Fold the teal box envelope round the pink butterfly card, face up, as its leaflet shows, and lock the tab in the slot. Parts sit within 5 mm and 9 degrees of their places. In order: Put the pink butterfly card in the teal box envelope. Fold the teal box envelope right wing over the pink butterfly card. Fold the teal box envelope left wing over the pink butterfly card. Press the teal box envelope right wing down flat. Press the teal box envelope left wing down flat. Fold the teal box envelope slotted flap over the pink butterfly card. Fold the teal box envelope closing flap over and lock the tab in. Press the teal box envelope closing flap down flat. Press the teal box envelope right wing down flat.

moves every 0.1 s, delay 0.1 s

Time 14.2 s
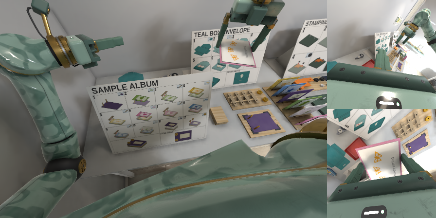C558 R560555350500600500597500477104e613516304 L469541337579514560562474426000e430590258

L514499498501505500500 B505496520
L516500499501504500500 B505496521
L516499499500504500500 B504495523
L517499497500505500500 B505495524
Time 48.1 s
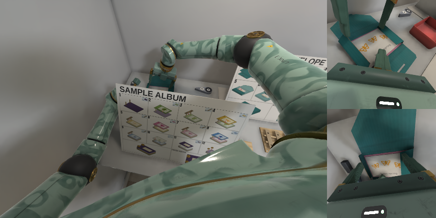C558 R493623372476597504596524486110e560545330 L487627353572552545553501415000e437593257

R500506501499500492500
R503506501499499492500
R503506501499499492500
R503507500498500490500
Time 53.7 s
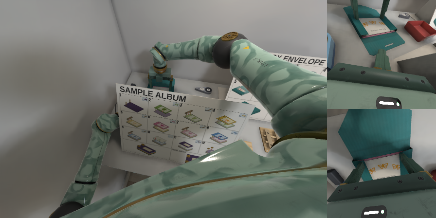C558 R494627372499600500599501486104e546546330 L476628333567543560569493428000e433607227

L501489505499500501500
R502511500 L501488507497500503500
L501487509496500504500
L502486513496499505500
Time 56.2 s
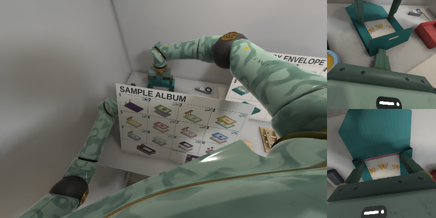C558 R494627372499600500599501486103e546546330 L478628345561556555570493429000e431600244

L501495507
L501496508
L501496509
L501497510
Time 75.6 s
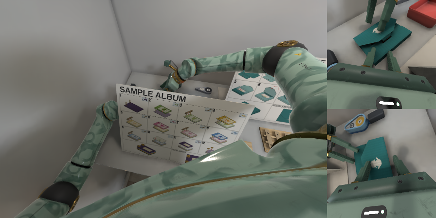C558 R493623361434575501522517596063e583550324 L479626340561555557551528418033e425601239

R500502498501500500500
R500502498
hold
hold
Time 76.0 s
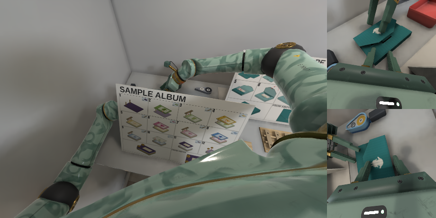C558 R493623359434575502522517596063e583550324 L479626340561555557551528418033e426601239

hold
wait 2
R500503501
R500505500501500500500
R499504498
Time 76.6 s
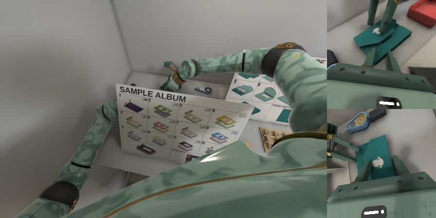C558 R493624359434575502522517596063e583550324 L479626340561555557551528418033e426601240

R499502497
R499502499
R500504501
hold
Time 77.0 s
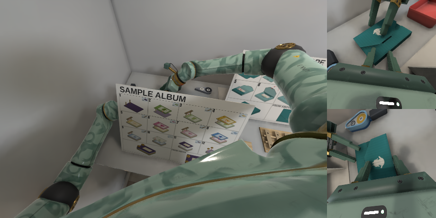C558 R493625358434575503522516596063e583550324 L479626340561555557551528418033e426601240

hold
R500502502
hold
hold
R501495504 L500500499499499499500
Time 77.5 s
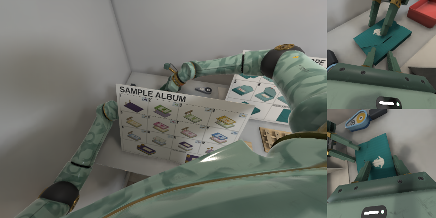C558 R493625358434575502521516596063e583551324 L479626341561555557551528418033e426601240

R503488505500500500516 L500490500501498496503
R509481504 L501482505503496493500
R515478501500500500513 L501480510504495491511
R520478502 L501480513505494489500e514504499
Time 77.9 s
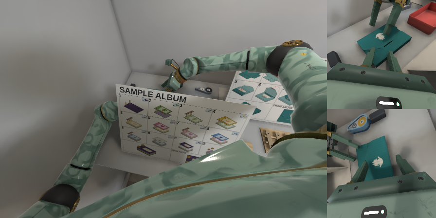C558 R496618359434575502522516596092e588546323 L479620342563547562557527422048e427602238

R521479502500500500509e518484494 L500481515505493489531
R521477502e517484494 L500481516505493488500
R522476501500500500509e518486492 L500480516505493488533
R523477501e519489490 L500480516506493488500
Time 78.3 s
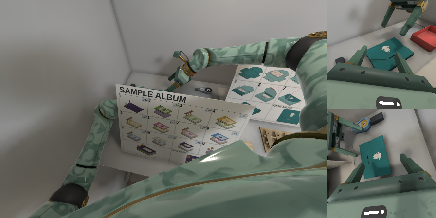C558 R505609360434575503522516596110e596540319 L479612349563532571568521430108e433603238

R521478501e516490491 L500480515506493488500
R513485501e510494494 L500488509
R505494500 L500495503501498497500
hold
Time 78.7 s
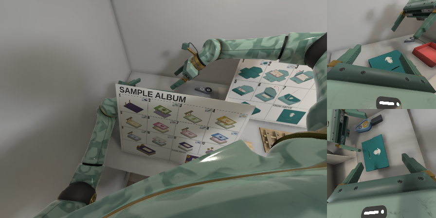C558 R511603361434575503522516596110e601537317 L479606353562521576574517435110e437603239

hold
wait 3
R499499499
R499499498
hold
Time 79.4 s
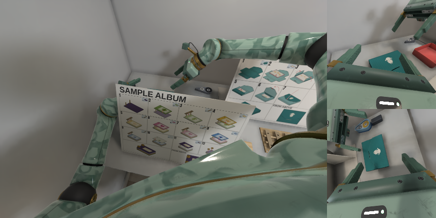C558 R511603361434575503522516596110e601537317 L479606353561521576574517435110e438603239

hold
hold
R495509499497499503467
R490518499494498506460
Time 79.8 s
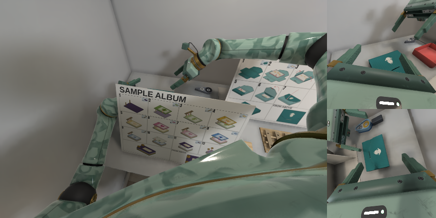C558 R510604360433574501521518596105e600538317 L479606353561521576574517435110e438603239

R487523500493498507460
R487522500493499507460
R488522499493499508460
R489522499493499508465
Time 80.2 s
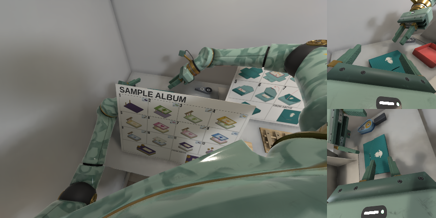C558 R506612360427568493517528594025e595545319 L479606353561521576574517435110e438603239

R491522500495499506500
R494521500497499503500
R497515499
R499509499
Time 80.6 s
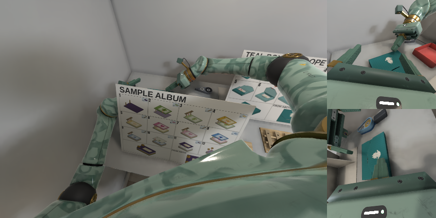C558 R502621360422562487513536593000e589555319 L479606353561521576574517435110e438603239

R500506499
R500506499
R500504498
R499504497
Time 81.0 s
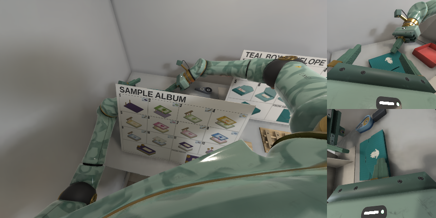C558 R502623361422561487513535593000e588557320 L479606353561521576574517435110e438603239

hold
hold
R501503499
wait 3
R500505499
R500506498
hold
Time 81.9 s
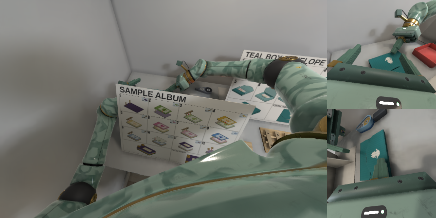C558 R502623360422561487513535593000e588557319 L479606353561521576574517435110e438603239

R501506497
hold
hold
hold
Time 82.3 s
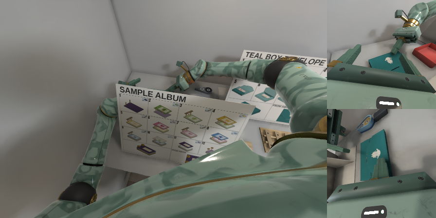C558 R502623359422561487513535593000e588557319 L479606353561521576574517435110e438603239

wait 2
R500500499
R500495499499501498500
R500495501499504493500
R501497502498507487500
R502499502498509484500
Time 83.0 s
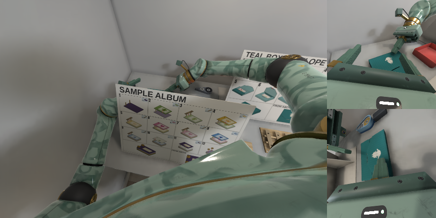C558 R502622359424564488516536592000e589555319 L479606353561521576574517435110e438603238

R502500501498510484500
R503501501498510484500
R503500501498510484500e485472512
R503500502498509483500
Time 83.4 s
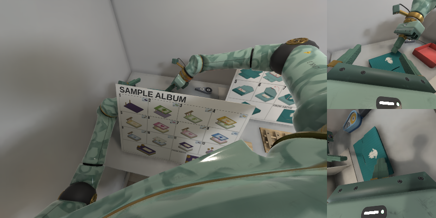C558 R503622360439579496536533587000e587545323 L479606353561521576574517435110e438603239

R503500502498509483500
R502501501497510484500
R501501501497510484500
R501502501498510483500
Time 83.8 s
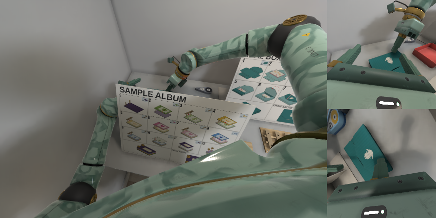C558 R504623361460592500557524579000e575533328 L479606353561521576574517435110e438603239

R500502501498510483500e473493506
R500502501498510484500e476499504
R501502500498509484500e474501504
R501501500498509484500
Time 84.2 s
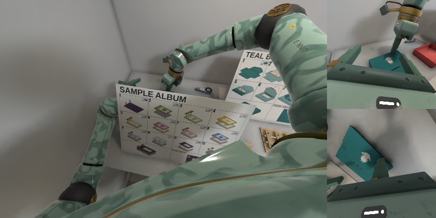C558 R504624361483598501572512569000e565531330 L479606353561521576574517435110e438603239

R500501499498509485500
R499503500499506490500
R500505499
R501506499
